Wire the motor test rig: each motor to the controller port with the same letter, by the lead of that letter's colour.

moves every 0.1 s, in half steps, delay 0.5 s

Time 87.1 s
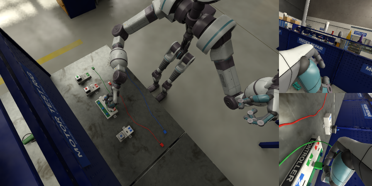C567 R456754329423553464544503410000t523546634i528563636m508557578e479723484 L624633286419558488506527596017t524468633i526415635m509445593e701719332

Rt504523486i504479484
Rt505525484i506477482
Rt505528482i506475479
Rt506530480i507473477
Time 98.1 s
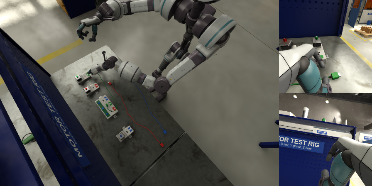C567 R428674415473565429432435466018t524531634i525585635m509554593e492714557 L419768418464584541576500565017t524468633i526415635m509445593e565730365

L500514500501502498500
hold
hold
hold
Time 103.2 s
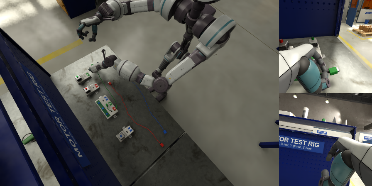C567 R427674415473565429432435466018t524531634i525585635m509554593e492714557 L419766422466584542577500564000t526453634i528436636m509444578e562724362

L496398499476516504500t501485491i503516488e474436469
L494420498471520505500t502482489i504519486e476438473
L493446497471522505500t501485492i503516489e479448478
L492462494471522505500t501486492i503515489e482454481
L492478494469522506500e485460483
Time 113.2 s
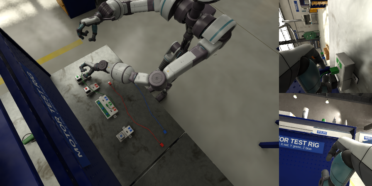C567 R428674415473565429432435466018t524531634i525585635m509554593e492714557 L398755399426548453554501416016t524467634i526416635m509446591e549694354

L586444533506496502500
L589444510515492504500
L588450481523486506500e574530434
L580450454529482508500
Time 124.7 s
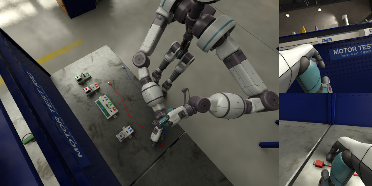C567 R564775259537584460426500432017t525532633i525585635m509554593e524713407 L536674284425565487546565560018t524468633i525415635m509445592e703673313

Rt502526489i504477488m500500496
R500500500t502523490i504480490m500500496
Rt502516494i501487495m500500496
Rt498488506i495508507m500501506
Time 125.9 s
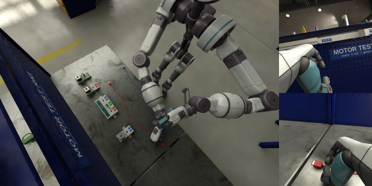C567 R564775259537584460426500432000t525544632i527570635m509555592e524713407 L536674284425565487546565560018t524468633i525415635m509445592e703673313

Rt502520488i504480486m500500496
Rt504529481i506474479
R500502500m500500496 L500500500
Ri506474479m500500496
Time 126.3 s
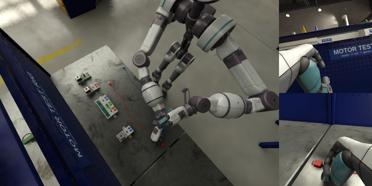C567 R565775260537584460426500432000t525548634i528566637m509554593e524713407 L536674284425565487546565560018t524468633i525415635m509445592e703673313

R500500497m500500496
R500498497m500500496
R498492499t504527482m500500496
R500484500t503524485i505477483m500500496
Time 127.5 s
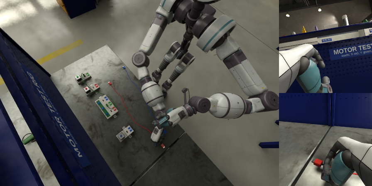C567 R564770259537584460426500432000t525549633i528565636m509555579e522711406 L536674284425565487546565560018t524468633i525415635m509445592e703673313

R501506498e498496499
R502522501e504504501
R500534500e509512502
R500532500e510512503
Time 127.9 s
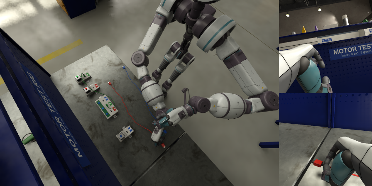C567 R564767259537584460426500432000t525549634i528565636m509556578e521710406 L536674284425565487546565560018t524468633i525415635m509445592e703673313

R500524500
R500516500
R499512502t501512493i503487491m500500501
R500506500t500503497i501498495m500499505
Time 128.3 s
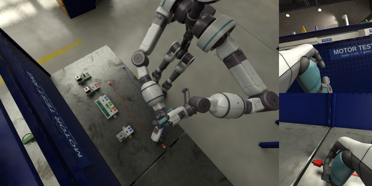C567 R564771259537584460426500432000t525549634i528565636m509556578e522711406 L536674284425565487546565560018t524468633i525415635m509445592e703673313

Rt499490500i499512498m500501508
Rt499483500i498518499m500499512
Rt500483502i498518501
Rt500489501i499509501m500499506
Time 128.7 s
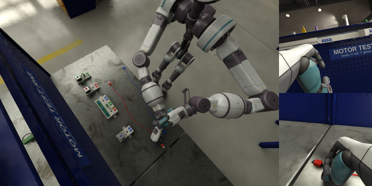C567 R564775259537584460426500432000t525549634i528565636m509556578e523712406 L536674284425565487546565560018t524468633i525415635m509445592e703673313

Rt500494500
hold
hold
hold
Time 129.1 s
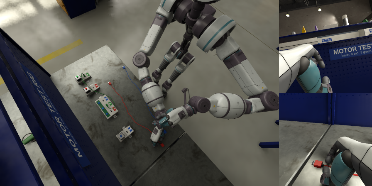C567 R564775259537584460426500432009t524537633i526579635m509555589e524713406 L536674284425565487546565560018t524468633i525415635m509445592e703673313

R500496500t500503499i500497499m500500499
R500486500t500505499i500496499m500499496
R500480500t500505499i500495499
Rt500500501i500502501m500500502
hold
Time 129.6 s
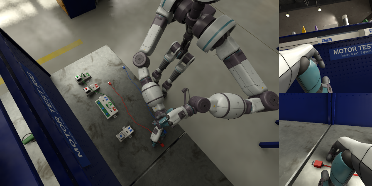C567 R564775259537584460426500432020t524529633i526585635m509555593e524713406 L536674284425565487546565560018t524468633i525415635m509445592e703673313

hold
hold
R504500498500504500500
R508502496500508500500
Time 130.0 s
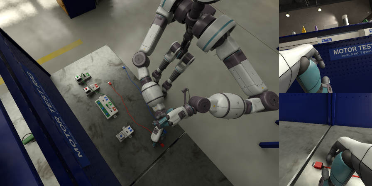C567 R564772259537584460426500432014t524533632i526581634m509554590e523712406 L536674284425565487546565560018t524468633i525415635m509445592e703673313

R510508498
R503514500
R500518500
R500518500
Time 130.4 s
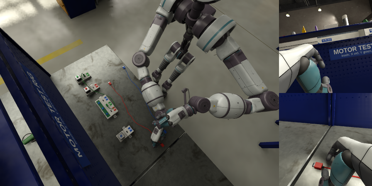C567 R564772259537584460426500432017t524532633i526584635m509554593e523712407 L536674284425565487546565560018t524468633i525415635m509445592e703673313

hold
hold
R500508500t499500500i499501500
hold
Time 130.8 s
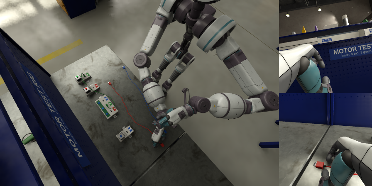C567 R566774259535584459424500435017t524532633i526584635m509554593e525713406 L536674284425565487546565560018t524468633i525415635m509445592e703673313

Rt499501500i500499500
Rt499504501i500496501
hold
Ri500496501
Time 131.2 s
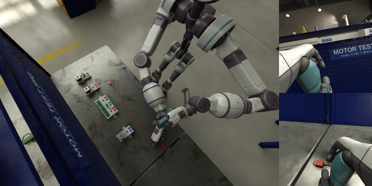C567 R566775259536584459424500435017t525532633i526584635m509554593e526714406 L536674284425565487546565560018t524468633i525415635m509445592e703673313

Rt499503500i501495500
Ri501495500
Rt499502500i501495500
Rt498502500i500495500
Rt498503500i500496500
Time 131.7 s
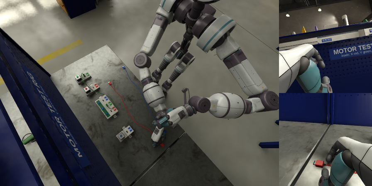C567 R566775259536584459424500435013t525535633i526581635m509554593e526714406 L536674284425565487546565560018t524468633i525415635m509445592e703673313

Ri500496500
Rt499504501i501496501
Rt499504501i501496501
Rt499504500i501495500
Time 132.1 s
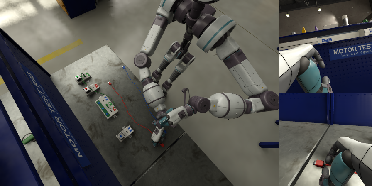C567 R566775259536584459424500435007t526537633i527575635m509554593e526714406 L536674284425565487546565560018t524468633i525415635m509445592e703673313

Rt498504500i500495499
Rt498504500i500495499
Ri500496499
Rt499499500i500500501
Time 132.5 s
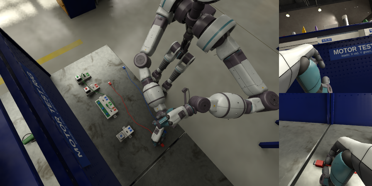C567 R566775259536584459424500435002t525540633i527570635m509554593e526714406 L536674284425565487546565560018t524468633i525415635m509445592e703673313

Rt499503499i501497498m500500498
Ri501496498
Rt499504499m500500497
Rt499504499
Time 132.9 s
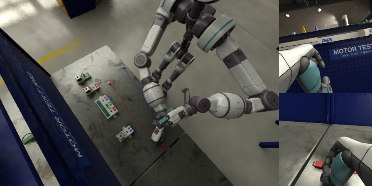C567 R566775259536584459424500435000t525544633i528564635m509554593e526714406 L536674284425565487546565560018t524468633i525415635m509445592e703673313

R498504499t499505498i501496497m500500498e498496499
R498500499t499506498i501495497m500500498e496494499
R498496499i501494497e496496499
R500488500t500507498e494496501
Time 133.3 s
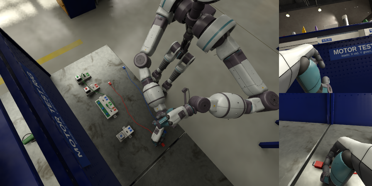C567 R566775259536584459424500435000t526544632i528564635m509554592e526714406 L536674284425565487546565560018t524468633i525415635m509445592e703673313

R500480500t500507497i501493496m500500498e494492501
R500474500t500508497i501492495m500500497e493488499
R500470500t500509496i501491494m500500497e490488500
R500470500m500500497e488488498
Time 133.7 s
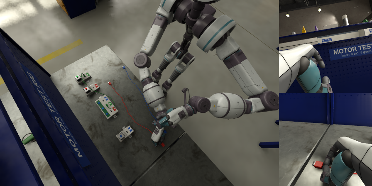C567 R565775259535584459424500435000t525545633i528564635m509555589e526713406 L536674284425565487546565560018t524468633i525415635m509445592e703673313

R500480500t500510496i502490494e491492498
Rt500510495m500500498e497496500
Rt500511495i502489493m500500498
hold
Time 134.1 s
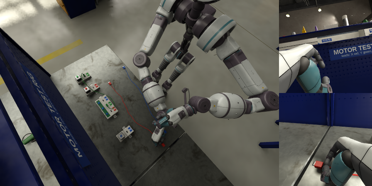C567 R566771259535584459424500435000t525545633i528564636m509555586e524712406 L536674284425565487546565560018t524468633i525415635m509445592e703673313

R500500500t501512494i502488492m500501498
Rt503512494i499488492
Rt504513493i500487491m500500498
Rm500500499
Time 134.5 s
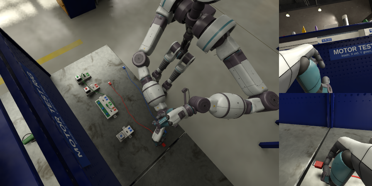C567 R565767259535584459424500435000t525545633i528564636m509555583e523710405 L536674284425565487546565560018t524468633i525415635m509445592e703673313

Rt505514493i503486491m500500499
R500502500m500501499
R500516500
R500532500m500500499
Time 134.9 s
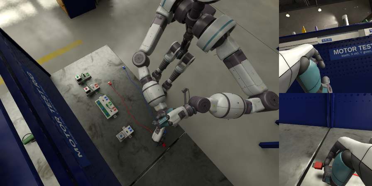C567 R565767259535584459424500435000t521546633i528563636m509556581e523710405 L536674284425565487546565560018t524468633i525415635m509445592e703673313

R500536500i503486490
R500528500m500500499
R500518500
R502512501
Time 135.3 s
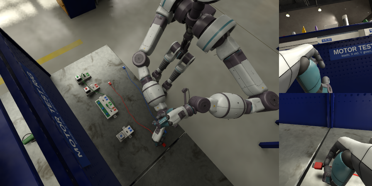C567 R565767259535584459424500435000t521546633i528563636m509556580e523710405 L536674284425565487546565560018t524468633i525415635m509445592e703673313

Rt504509495i502493493m500499503
Rt503496499i499508498m500500507
Rt503487502i497519500m500499512
Rt503484502i497521501m500498510
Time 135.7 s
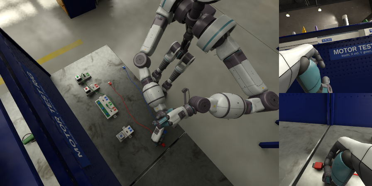C567 R565774259535584459424500435000t521546633i528563636m509556579e526713406 L536674284425565487546565560018t524468633i525415635m509445592e703673313

Rm499500507
Rt500492500i499505500m499500503
hold
Rt500499500
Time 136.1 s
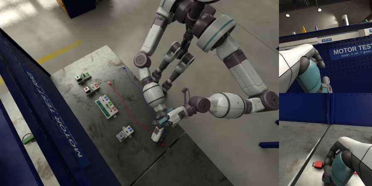C567 R565775259535584459424500435000t523545632i528567634m509555584e526714406 L536674284425565487546565560018t524468633i525415635m509445592e703673313

hold
Rt500504499i501496499m500500498
R500492500t500506498i501495498m501499496e494492498
R500482500t500501500i500501500m500500501e491488498
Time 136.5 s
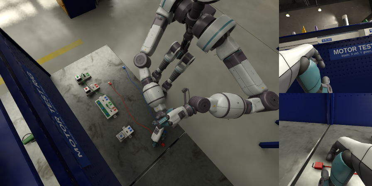C567 R565775259535584459424500435019t525530634i525585635m508554593e526714406 L536674284425565487546565560018t524468633i525415635m509445592e703673313

R500484500i499503501m500500502e493492499
R500494500e497498500
Re498500499
hold
hold
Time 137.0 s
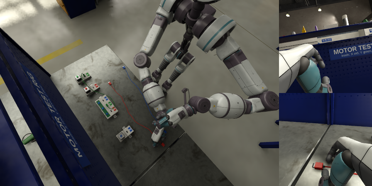C567 R566774259535584459424500435014t525534632i526581634m509554590e525713406 L536674284425565487546565560018t524468633i525415635m509445592e703673313

hold
R502500501500492500500
R503502503498484499500
R503508503498488499500
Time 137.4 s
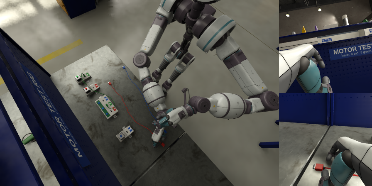C567 R566772259535584459424500435017t525531633i525585635m508554593e524712406 L536674284425565487546565560018t524468633i525415635m509445592e703673313

R502514501
R502516501500498500500
R500516500
R500512500
Rt499500500
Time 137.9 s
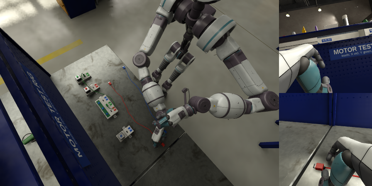C567 R566772259538584461428500431018t525531633i525585635m508554593e523712406 L536674284425565487546565560018t524468633i525415635m509445592e703673313

hold
hold
Rt499501501i500499501
Rt499505501i500496501
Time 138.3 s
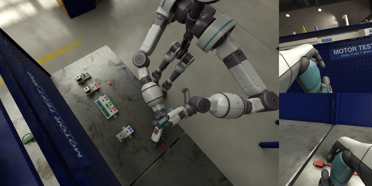C567 R566775259539584461430500429017t525531633i525585635m508554593e524713407 L536674284425565487546565560018t524468633i525415635m509445592e703673313

hold
Rt499504500i501495500
Ri501495500
hold
Rt498502500i500496500
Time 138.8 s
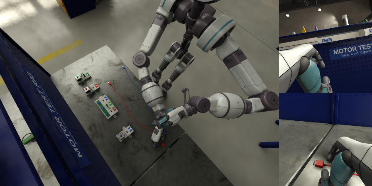C567 R566775259539584461430500429017t525532633i526584635m508554593e524713407 L536674284425565487546565560018t524468633i525415635m509445592e703673313

Rt498503500i500496500
Ri500496501
Rt498503501i500496501
Rt499504501i501496501
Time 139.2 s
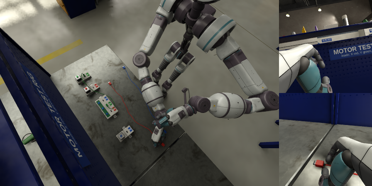C567 R567775260539584462430500429010t526536633i526579635m508554593e524713407 L536674284425565487546565560018t524468633i525415635m509445592e703673313

Ri501495500
R498508499t499504500i501495500
Rt498504500i500495500
Rt498504500i500495499
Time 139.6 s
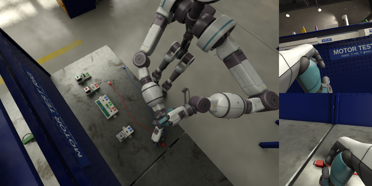C567 R567775259539584462430500429006t525538633i527574635m508554593e524713407 L536674284425565487546565560018t524468633i525415635m509445592e703673313

Rt498504500i500495499
Rt499504501i501496499
Rt499500501i500499500
Rt499503499i501496498m500500499
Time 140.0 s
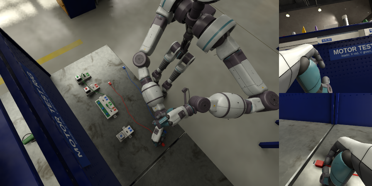C567 R567775260539584462430500429000t526541633i528568636m508554593e524713407 L536674284425565487546565560018t524468633i525415635m509445592e703673313

Rm500500497
Rt499504499m500500496
hold
Rt499505498i501495497m500500497
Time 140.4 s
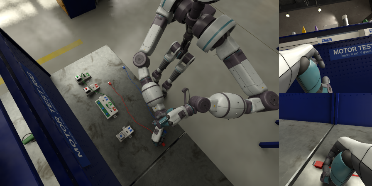C567 R567775259539584462430500429000t525545633i528564636m508554593e524713407 L536674284425565487546565560018t524468633i525415635m509445592e703673313

Rm500500497
Rt499506498i501494496m500500497
R498504499m500500497
R498502499t499507498i501493496
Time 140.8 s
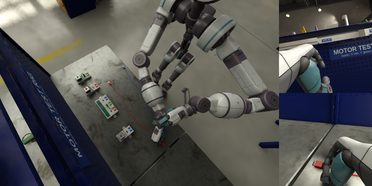C567 R567775259539584462430500429000t526545633i528564636m508554589e524713407 L536674284425565487546565560018t524468633i525415635m509445592e703673313

R498496499t499508497m500501498
R498490499i502492495m500501498
R500482500t500509496i502491494m500501498e493486497
R500476500t500507497i501493495m500500497
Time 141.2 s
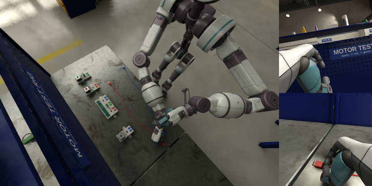C567 R567775259539584462430500429000t526545633i528564636m508554585e524713407 L536674284425565487546565560018t524468633i525415635m509445592e703673313

R500468500t500505497i499494496m500500497
R502470501m500500497
R501478498
hold
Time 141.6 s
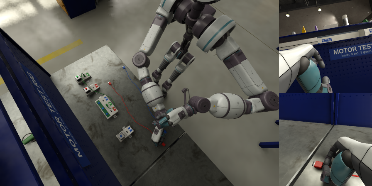C567 R566773259539584462430500429000t524545633i530564636m508555583e523712406 L536674284425565487546565560018t524468633i525415635m509445592e703673313

hold
hold
R500454500502496507500e483470492
R499412502502492514500e469444488
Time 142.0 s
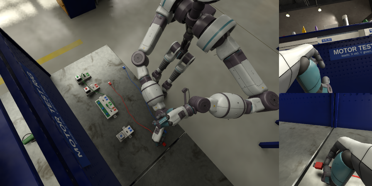C567 R566767259539584461430500429000t523545633i528564636m508555580e521710406 L536674284425565487546565560018t524468633i525415635m509445592e703673313

R484398510502486520500t501506498i501494496e454430494
R466418526506482525500t502507497i502492495e444434506
R446440539505478529500t502508497e434440518
R434460547505478529500t502509496i502490494e429446530
R426478551506478531500t501511495i501489493e429452538
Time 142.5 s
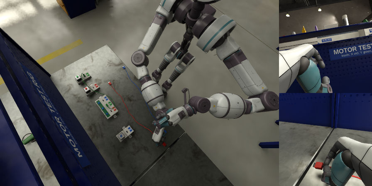C567 R566764259538585462430499428000t523545633i528564636m508555579e520708406 L536674284425565487546565560018t524468633i525415635m509445592e703673313

R423484554506478531500t502512494e432454540
R425486555506478531500i501488492e435454545
R425486555506478531500e438452548
R424488557506478531500e441450548
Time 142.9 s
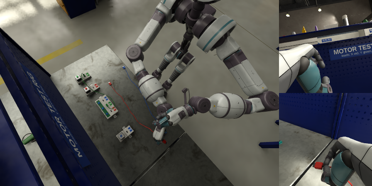C567 R560746264526591468441488420000t524545633i529564636m508555579e508694407 L536674284425565487546565560018t524468633i525415635m509445592e703673313

R424490557506478531500t503509496i501491494e444452550
R422488555506478531500t503506497i501494496m500500501e449450551
R425490555505478529500t503504499i500496498m500500503e451450551
R424490557505478529500m500499505e454450553
